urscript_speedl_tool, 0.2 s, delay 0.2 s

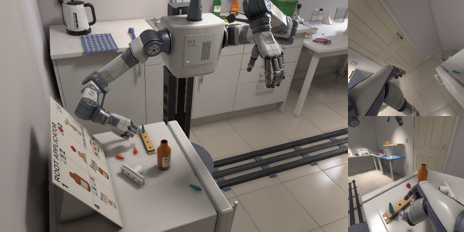R -137 730 935, 52 75 41, 75 -18 -63, 17, tips 15 24 124, 15 70 126, 6 44 74, -10 41 66, -21 39 60. L 293 411 830, 0 100 0, -35 0 94, 96, tips 15 12 123, 21 -106 124, 4 -106 125, -13 -107 122, -28 -104 102. Base. Camera 1638, 2 57 82, 100 -3 0

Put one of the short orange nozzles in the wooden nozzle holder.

speedl(in_tool([-0.026, 0.015, -0.004, 0.15, -0.50, -0.46]), a=5) # right
rq_move(209) # right
set_thumb([0.000, 0.000, 0.000]) # right
set_index([0.000, 0.000, 0.000]) # right
set_middle([0.000, 0.000, 0.000]) # right
set_ring([0.000, 0.000, 0.000]) # right
set_little([0.000, 0.000, 0.000]) # right
speedl(in_tool([0.000, 0.000, 0.000, 0.00, 0.00, 0.00]), a=5) # left
rq_move(0) # left
set_thumb([0.000, 0.000, 0.000]) # left
set_index([0.000, 0.000, 0.000]) # left
set_middle([0.000, 0.000, 0.000]) # left
set_ring([0.000, 0.000, 0.000]) # left
set_little([0.000, 0.000, 0.000]) # left
set_base([0.000, 0.000, 0.00])
